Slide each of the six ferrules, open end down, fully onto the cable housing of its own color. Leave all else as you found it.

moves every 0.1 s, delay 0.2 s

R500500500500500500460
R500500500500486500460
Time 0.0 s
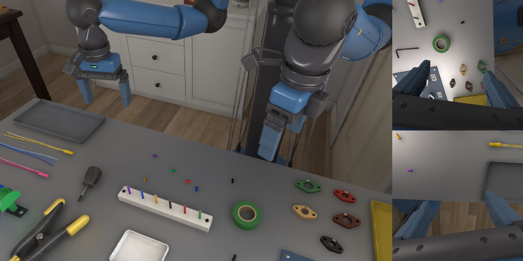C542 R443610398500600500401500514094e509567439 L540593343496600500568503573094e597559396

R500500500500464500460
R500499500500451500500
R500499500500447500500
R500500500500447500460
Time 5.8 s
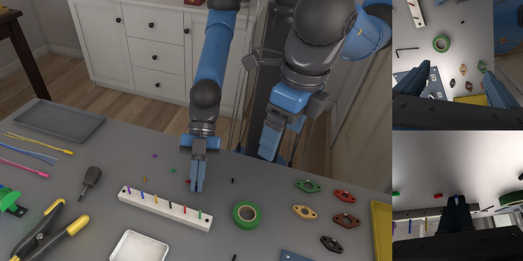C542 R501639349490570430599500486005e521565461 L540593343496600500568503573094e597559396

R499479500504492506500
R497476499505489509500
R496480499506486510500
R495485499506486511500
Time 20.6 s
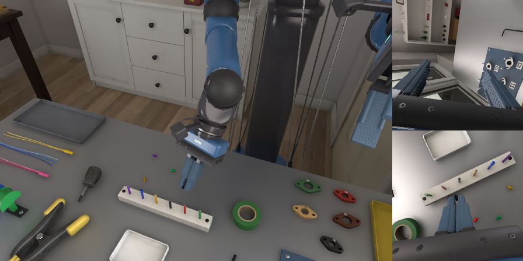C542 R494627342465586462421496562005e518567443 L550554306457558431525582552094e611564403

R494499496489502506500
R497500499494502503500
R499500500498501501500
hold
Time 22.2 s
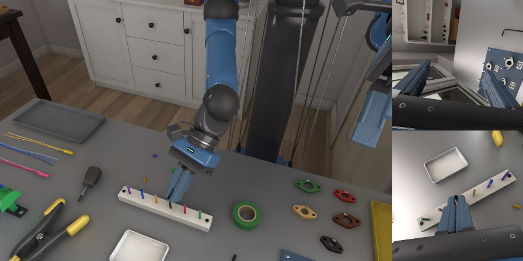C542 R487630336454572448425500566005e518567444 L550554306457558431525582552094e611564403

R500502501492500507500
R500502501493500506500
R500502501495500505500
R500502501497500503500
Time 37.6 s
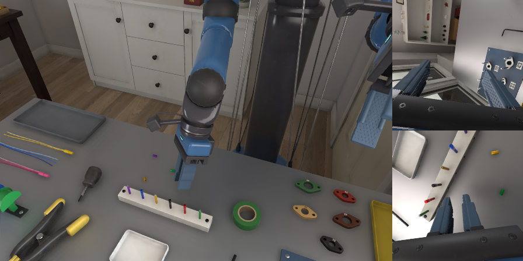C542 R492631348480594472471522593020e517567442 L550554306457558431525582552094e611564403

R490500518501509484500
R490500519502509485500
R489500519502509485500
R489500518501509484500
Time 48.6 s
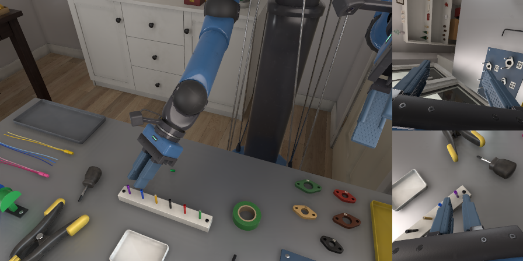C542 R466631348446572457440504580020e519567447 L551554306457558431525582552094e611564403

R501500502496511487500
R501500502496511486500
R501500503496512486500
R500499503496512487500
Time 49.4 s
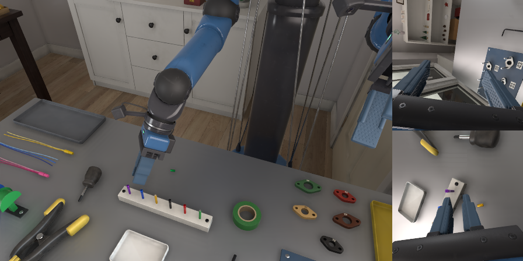C542 R467631350465586463478531593020e518567445 L551554306457558431525582552094e611564403

R501500503496511487500
R501500503496511487500
R500500504496512487500
R500500503496512487500
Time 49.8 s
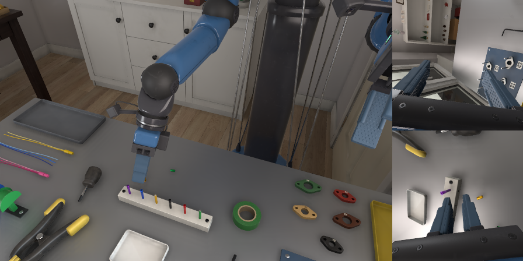C542 R467631351477590463503539592020e517567444 L551554306457558431525582552094e611564403

R501500503496511486500
R501499503496511486500
R501499503496512487500
R501500503496512487500
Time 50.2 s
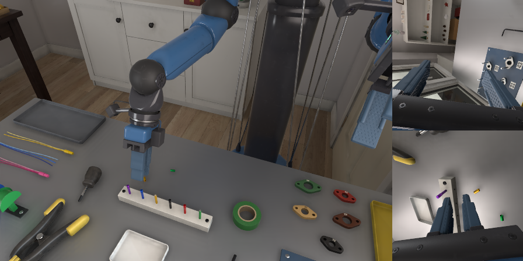C542 R467631353489591460528541587020e517567443 L551554306457558431525582552094e611564403

R501500504496511487500
R501500503496511487500
R501500503496512486500
R500500503496512486500
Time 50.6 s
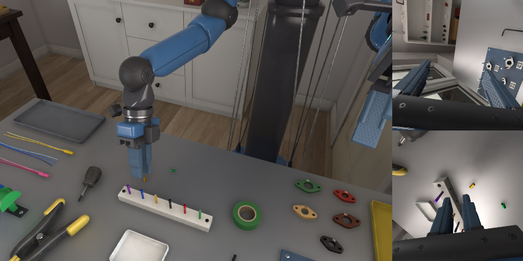C542 R468631354500590456551538577020e517567443 L551554306457558431525582552094e611564403

R500500503495511487500
R501499503495511487500
R501500503496511487500
R501500503496512486500
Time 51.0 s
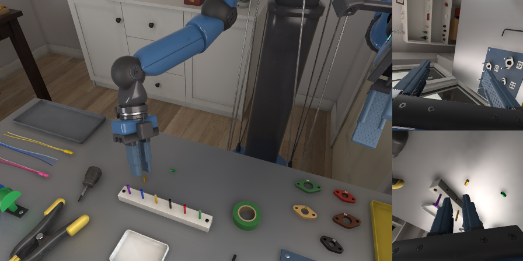C542 R468631355510585449571530564020e516567443 L551554306457558431525581552094e611564403

R501500502496512486500
R501501502496511487500
R500502502496511487500
R500504502496510488500
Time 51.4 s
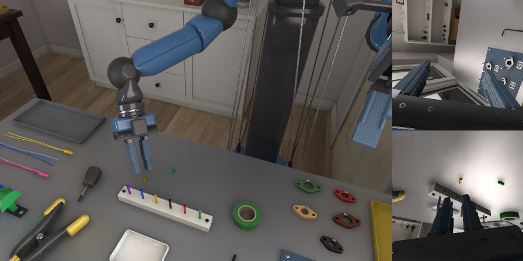C542 R468631356516580442585519550020e516567443 L551554306457558431525582552094e611564403

R500506501497509490500
R500506501498506493500
R500502500499503497500
R500500500
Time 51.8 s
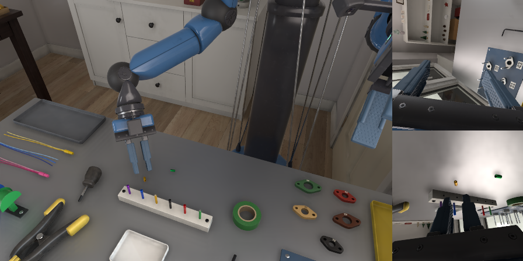C542 R469633357521572434594502533020e516567443 L551554306457558431525582552094e611564403

hold
hold
R501505499500500500497
R501510498500501500496
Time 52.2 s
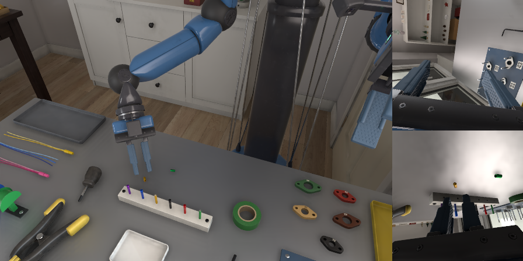C542 R468633357521571432595500530020e516567443 L551554306457558431525582552094e611564403

R501512498
R501511498500501500500
R500508499
R500505500500501500497
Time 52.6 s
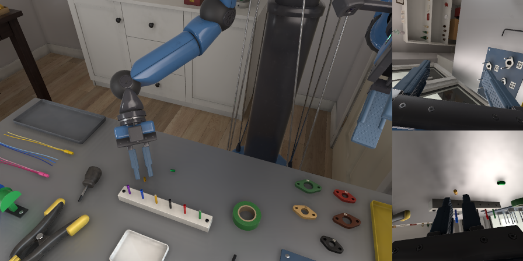C542 R469638356521571432596500529016e515567443 L551554306457558431525581552094e611564403

R500502501
hold
hold
R500501500501500500497
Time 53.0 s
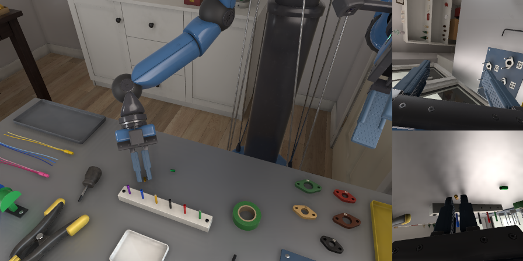C542 R469639356520570432596500528013e515567442 L551554306457558431525582552094e611564403

hold
R500500500500500500497
hold
R500500500500500500497
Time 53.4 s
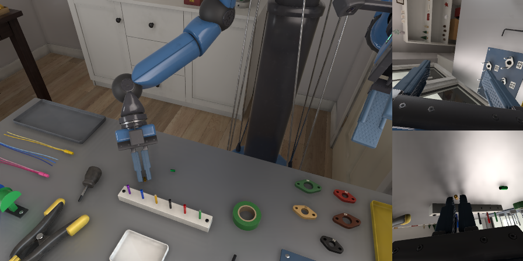C542 R469639356520571432596500528006e515567442 L551554306457558431525582552094e612564403

hold
hold
R500500500500500500508
hold
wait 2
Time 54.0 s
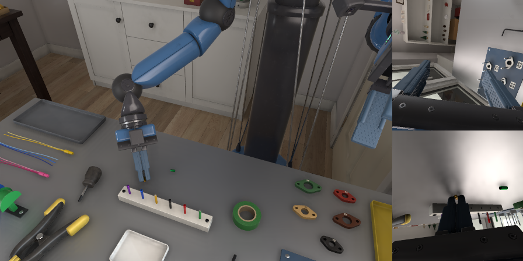C542 R469639356520571432596500528005e515567442 L551554306457558431525582552094e611564403

hold
hold
R501489500501496504490
R501478499502492507500
R502477498503489510500
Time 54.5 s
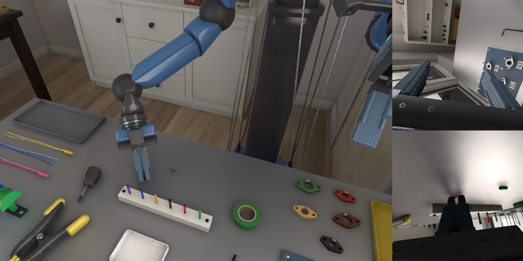C542 R469639356520571432596500528005e515567442 L551554306457558431525582552094e611564403

R503481497504487512500
R503485497504486512500
R503489496504486512500
R503495496504487512500
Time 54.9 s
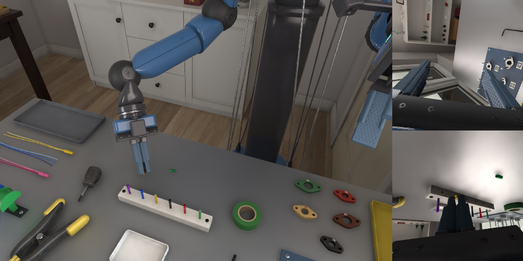C542 R470630356519577439589512543005e517567443 L551554306457558431525582552094e611564403

R504498496504487512500
R504499495504487513500
R504500495504486513500
R505500495504486512500
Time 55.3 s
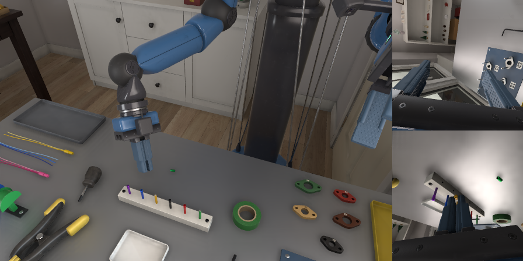C542 R471628354516584447575525562005e516567443 L551554306457558431525581552094e611564403

R505499495504487512500
R505499496504487512500
R505500496504487512500
R505500495504487513500
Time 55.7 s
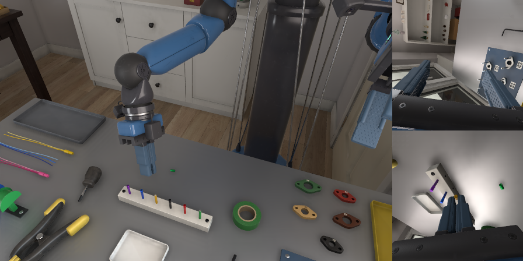C542 R473627352509589456554533577005e516567441 L551554306457558431525582552094e611564403

R505500494504486513500
R505500494504486512500
R505500495504487512500
R505499495503487512500
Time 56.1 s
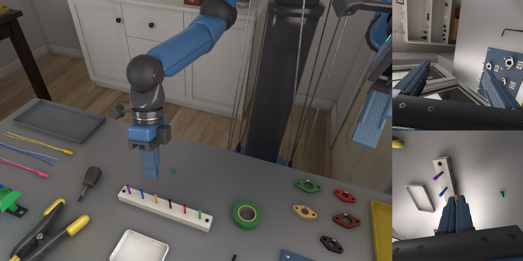C542 R475628349499593462530536588005e516567441 L551554306457558431525582552094e611564403

R505499495503486512500
R505500495504486513500
R505500495504487513500
R505500495504487512500
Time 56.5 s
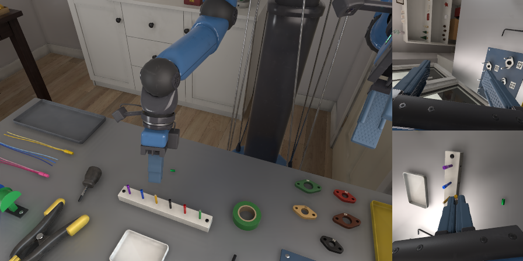C542 R478628347489594466504534594005e516567440 L551554306457558431525581552094e611564403

R504500495504487512500
R504500496504487513500
R504500496504486513500
R504499496504486512500
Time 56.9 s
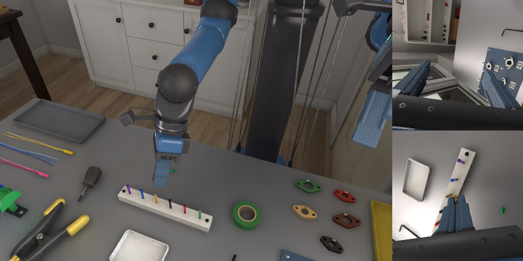C542 R480628345478592469478526594005e516567439 L551554306457558431525582552094e611564403

R504499496504487512500
R503500497504487512500
R503500498503487512500
R502500498503489511500
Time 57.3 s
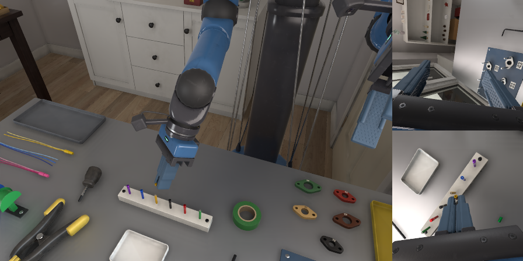C542 R481627343466589469455514588005e517567439 L551554306457558431525582552094e611564403

R502500498503491508500
R501499499501495504500
hold
hold
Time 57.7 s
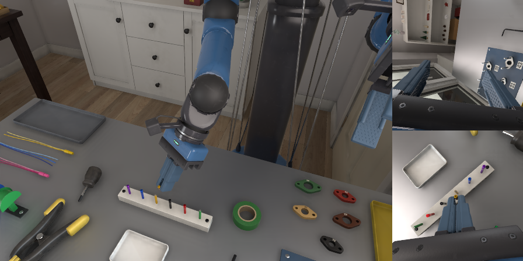C542 R482628342458584467439501579005e517567440 L551554306457558431525582552094e611564403

R500500500500500500500
hold
R496501497
R493502495
R493503495
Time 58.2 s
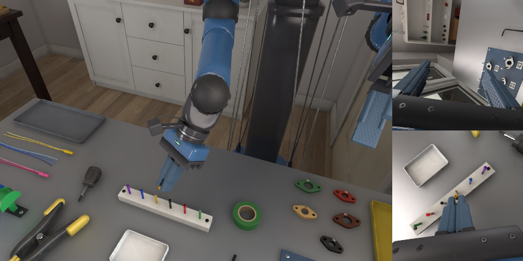C542 R482628342457584466438500578005e517567440 L551554306457558431525582552094e611564403

R495504496
R498504499
R500503500
R501502500
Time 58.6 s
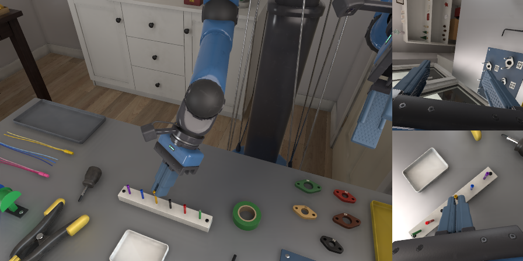C542 R480629340458584466438500578005e517567438 L551554306457558431525581552094e611564403

R501502500500500501500
R500502501499500502500
R501502501497500504500
R500502501494500507500
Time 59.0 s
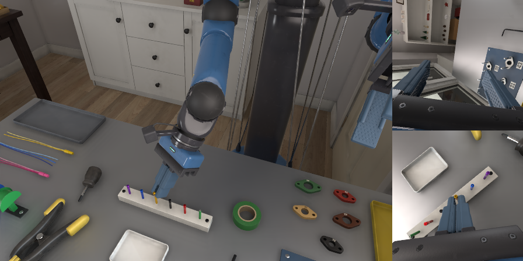C542 R480630340456583466438500578005e517567437 L551554306457558431525582552094e611564403

R500502501493500509500
R500503501494500508500
R500502500496500505500
R500502500498500503500
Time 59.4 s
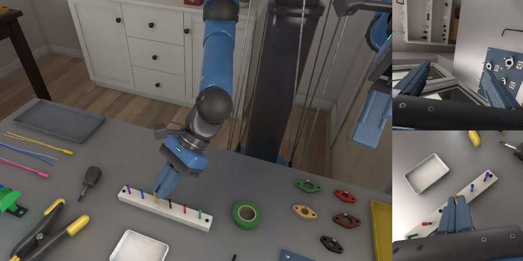C542 R480631340447574458438500578005e517567441 L551554306457558431525582552094e612564403

hold
hold
R500502500500500499505
R500504500
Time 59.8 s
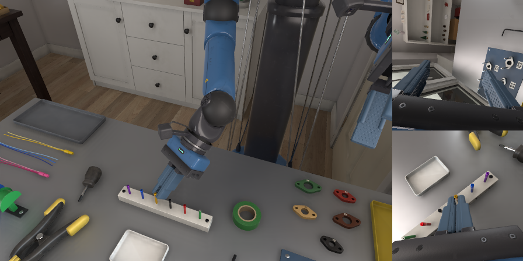C542 R479632340444570456438500578005e518567442 L551554306457558431525581552094e611564403

R500504500
R500504500
R500503500
R500503500
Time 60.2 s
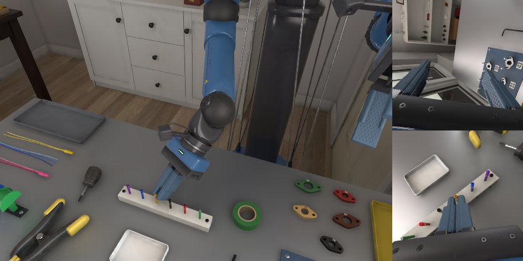C542 R479633340445571456438500578005e518567441 L551554306457558431525582552094e611564403

hold
hold
hold
R500503500501500500511
hold
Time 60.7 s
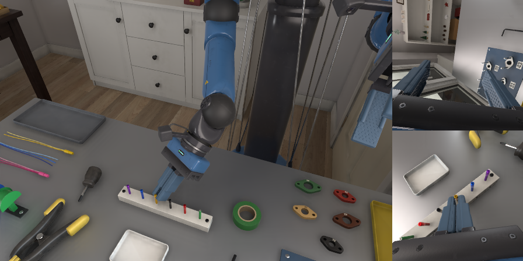C542 R479633340444570456438500578005e518567441 L551554306457558431525582552094e611564403

hold
hold
hold
R500499500
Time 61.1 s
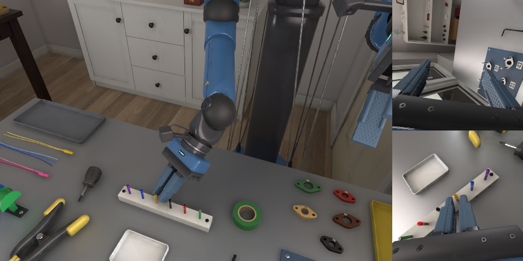C542 R480634340444570456438499578016e518567441 L551554306457558431525582552094e611564403

hold
hold
hold
hold
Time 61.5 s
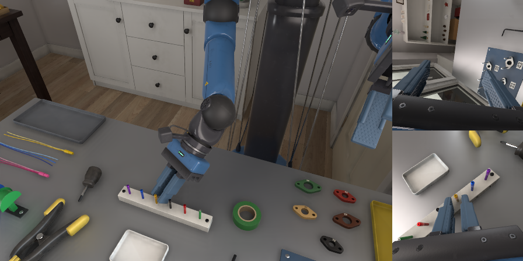C542 R479634340444571456438499578016e517567441 L551554306457558431525581552094e611564403

hold
R504494503
R507488506499500499504
R507491506497504498500
R505497504496508496500
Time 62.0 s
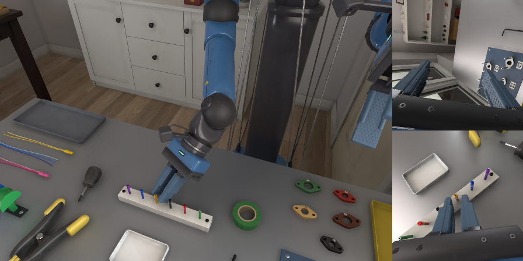C542 R480633340444571456438500578016e518567442 L550554306457558431525581552094e611564403

R503500504494512494500
R501500503492515493500
R501500503492515493500
R501500502492514493500
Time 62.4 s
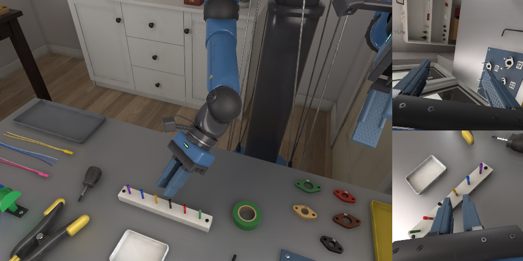C542 R483631342444571458447509585020e518567444 L551554306457558431525582552094e611564403

R500500502495509496500
hold
R500499500
hold
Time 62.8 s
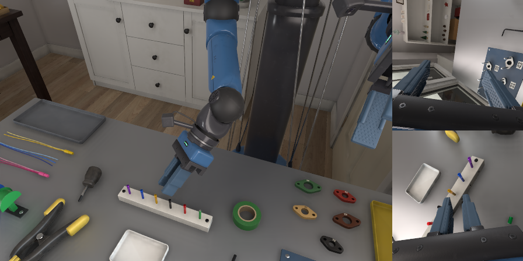C542 R483631343443572461466522591020e518567443 L551554306457558431525581552094e611564403

hold
hold
R500500502497506497500
R500500503493513494500
R500500503491516493500
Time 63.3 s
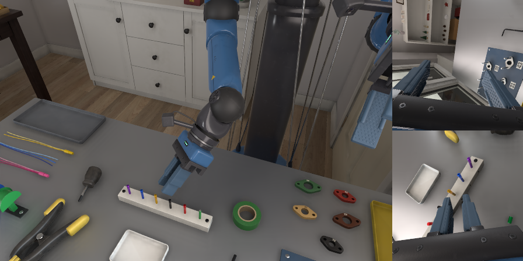C542 R483631343442572461466522592020e518567443 L551554306457558431525581552094e611564403

R500500503491516494500
R500499504492515494500
R501499504492515494500
R501500504491516494500
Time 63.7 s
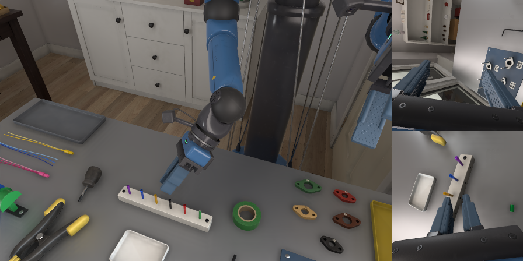C542 R483631345441573465490536593020e518567442 L551554306457558431525582552094e611564403

R500500504491516495500
R500500505492515495500
R501500505491515495500
R501500505491516495500
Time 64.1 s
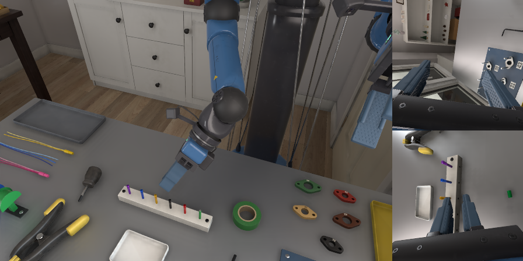C542 R483631346440574470515548587020e518567442 L551554306457558431525582552094e611564403

R500500505491516495500
R500499504491515496500
R500500505491515496500
R500500505491516496500
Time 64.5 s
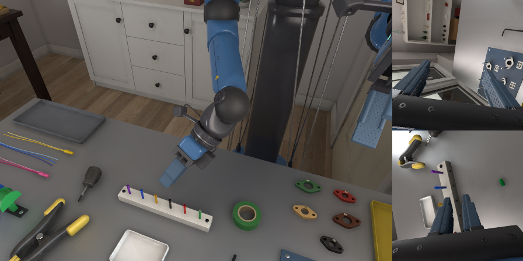C542 R483631349439575474539557573020e518567441 L551554306457558431525582552094e611564403

R500500506491516496500
R500499505491516497500
R501500505491516497500
R501500505491516497500
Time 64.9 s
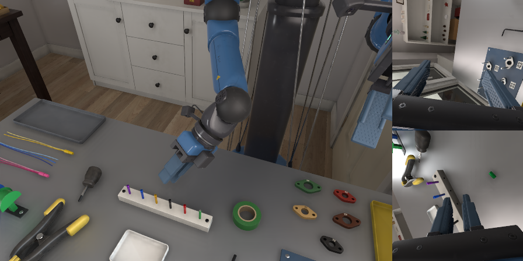C542 R483631351438575478558563552020e518567441 L551554306457558431525582552094e611564403

R500500505491515497500
R500500506491515497500
R501500506490516498500
R501500505490516498500
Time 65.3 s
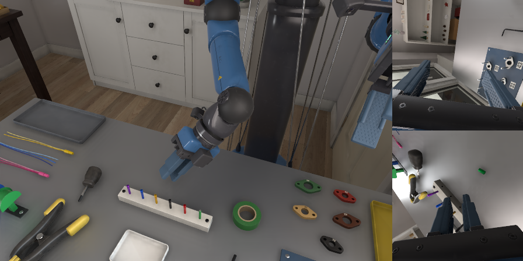C542 R483631353437575483571565527020e518567441 L551554306457558431525582552094e611564403

R500500505491516498500
R500499505491516498500
R500499505490516498500
R500500505490515499500
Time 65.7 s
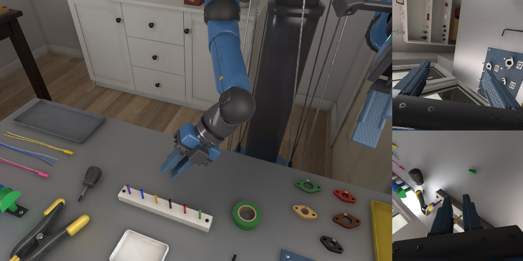C542 R483631355435575488576565499020e518567440 L551554306457558431525582552094e611564403

R501500506490515499500
R501500505490516499500
R500500505490516499500
R500500505490516500500
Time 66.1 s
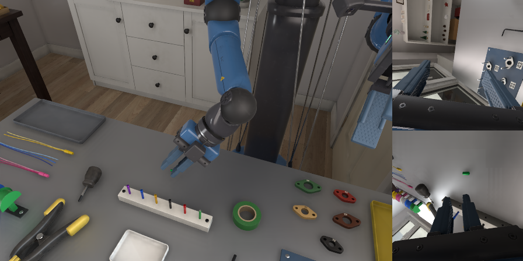C542 R484631358435575491574561471020e518567440 L551554306457558431525581552094e611564403

R500499505490516500500
R500499504490515500500
R501500504490515500500
R501500504490516501500
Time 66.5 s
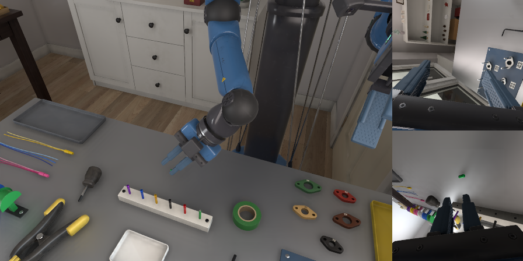C542 R484631360434575496563554444020e518567440 L551554306457558431525581552094e611564403

R500499504490516501500
R500500505490515501500
R500500505490515501500
R500500504490515501500
